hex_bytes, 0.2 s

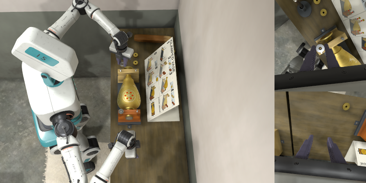R 19 1591 380, 19 98 1, -3 0 100, 46. L -63 1591 909, 0 100 0, 92 0 -40, 29. Base. Camera 1769, 2 91 41, 100 -2 0

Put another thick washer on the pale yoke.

800800800800800800A33715801811800800800FF5800800800
